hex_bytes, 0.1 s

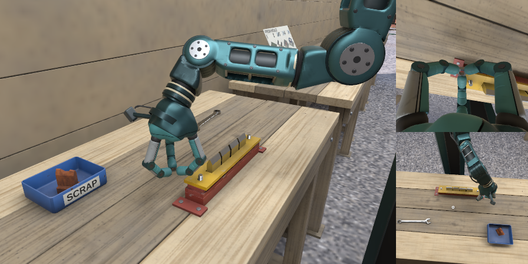R -48 325 531, -1 100 0, 74 1 68, 13, tips 0 -15 136, 13 7 135, -13 7 135. Base. Camera 389, 0 40 92, 100 -1 0

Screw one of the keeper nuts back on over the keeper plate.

79F87E7DF808801864FFF800800800800800800800800800800800800
